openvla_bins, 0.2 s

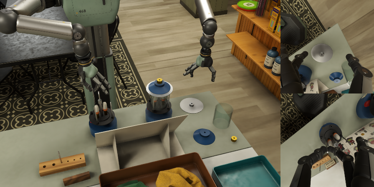R -239 -24 1435, 11 79 60, 96 7 -27, 1, tips 0 -11 145, 23 82 143, 0 8 146, -23 84 142. L 363 -96 1674, 2 78 62, 92 22 -32, 106, tips 0 63 145, 23 -102 129, 0 -61 147, -23 -101 131. Base. Camera 1146, -2 -78 -63

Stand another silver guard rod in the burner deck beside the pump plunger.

149 127 150 127 112 114 0 128 128 128 128 128 128 128 128 128 128 128 128 128 128 128 128 128 128 214 128 128 128 128 128 128 128 128 128 128 128 128 128 128 128
